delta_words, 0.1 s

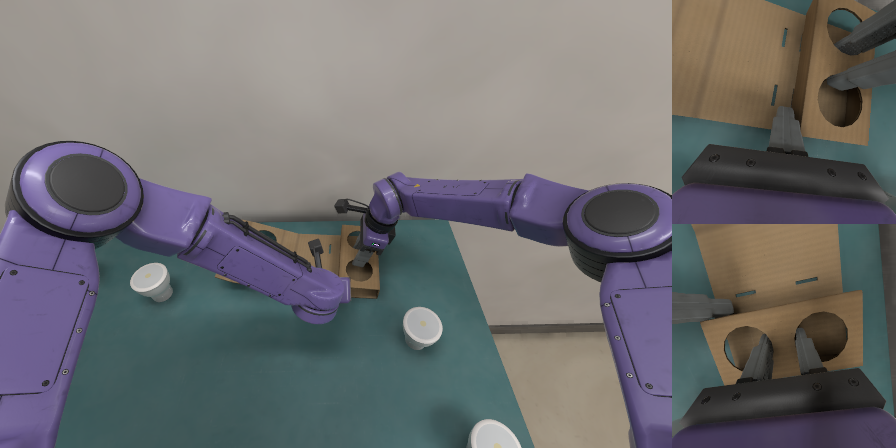R 58 597 451, -27 96 3, 7 -1 100, 34. L -8 619 373, 11 82 57, 99 -11 -5, 0. Base. Camera 641, 0 73 68, 100 0 0

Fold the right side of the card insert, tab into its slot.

R left 2 down 2 tipleft 1 close 9 L left 3 down 4 away 1 tipaway 0 B500500500
